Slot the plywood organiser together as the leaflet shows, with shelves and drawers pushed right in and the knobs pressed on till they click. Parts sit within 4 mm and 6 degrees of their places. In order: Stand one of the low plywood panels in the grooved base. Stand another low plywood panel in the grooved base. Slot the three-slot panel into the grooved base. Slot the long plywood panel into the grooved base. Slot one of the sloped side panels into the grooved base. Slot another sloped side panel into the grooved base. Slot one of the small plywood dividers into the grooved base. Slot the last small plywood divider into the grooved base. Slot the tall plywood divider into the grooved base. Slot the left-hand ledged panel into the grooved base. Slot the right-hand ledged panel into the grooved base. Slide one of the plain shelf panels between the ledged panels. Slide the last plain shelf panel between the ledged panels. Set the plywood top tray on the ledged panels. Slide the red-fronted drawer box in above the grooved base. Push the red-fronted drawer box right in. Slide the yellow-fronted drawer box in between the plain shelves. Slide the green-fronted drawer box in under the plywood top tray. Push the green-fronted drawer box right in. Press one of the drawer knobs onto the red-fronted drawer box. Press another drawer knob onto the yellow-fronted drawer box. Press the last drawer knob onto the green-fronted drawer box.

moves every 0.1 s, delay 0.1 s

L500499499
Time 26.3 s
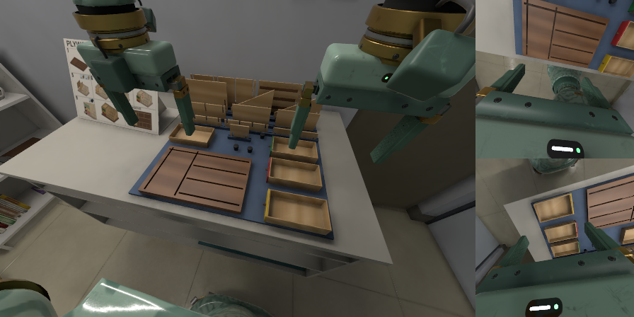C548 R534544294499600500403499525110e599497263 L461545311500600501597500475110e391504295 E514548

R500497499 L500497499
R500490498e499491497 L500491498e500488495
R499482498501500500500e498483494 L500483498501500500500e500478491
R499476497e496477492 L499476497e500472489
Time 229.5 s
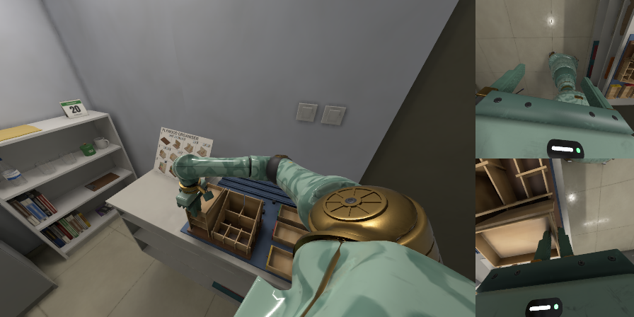C533 R459628351502600501460501408016e530572348 L391552242499600500563500578110e393502169 E449533

hold
hold
R500490500
R501481500
R505478499500499499500
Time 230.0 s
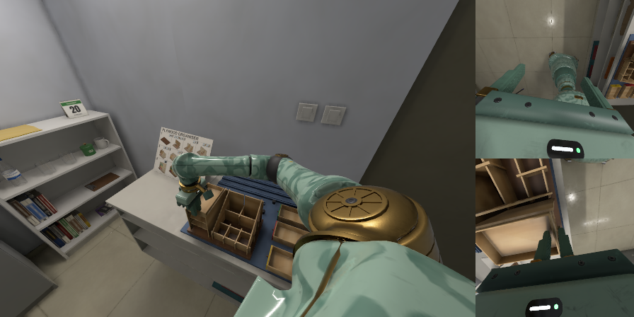C533 R459625351501600501460501408016e530572348 L391552242499600500563500578110e393502169 E449533

R512481498499499497500
R528488496497500494500
R543495494495500492503
R553502492495501491503
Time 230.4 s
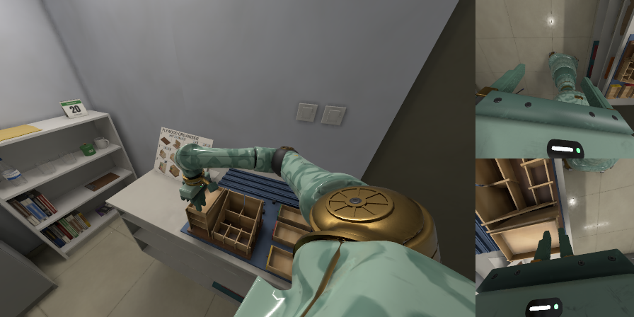C533 R465619350505600499460501408016e534567350 L391552242499600500563500578110e393502169 E449533

R557506491496502492500
R557509491496502493500
R556510492496502493500
R556512492496502494500
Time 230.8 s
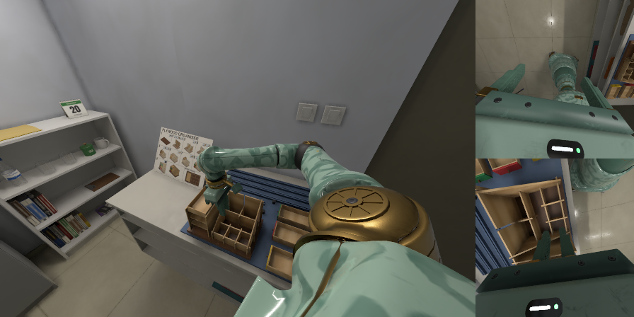C533 R489621347517598493458500409019e550562350 L391552242499600500563500578110e393502169 E449533

R556514492496503494500
R555515493496503494500
R554517493496502494500
R553519493496501494500
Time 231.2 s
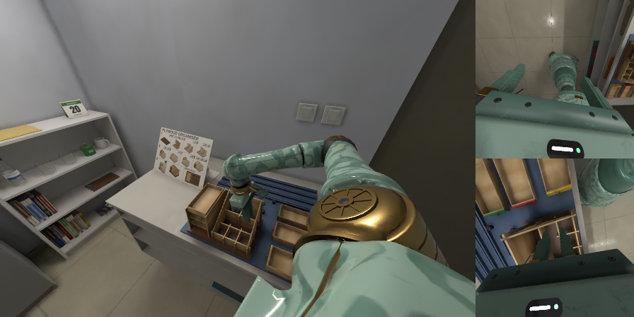C533 R512627344524596487455499411019e567556345 L391552242499600500563500578110e393502169 E449533

R552522494496501494500
R549525495497500493500
R546530497497499491500
R534534500496497489500
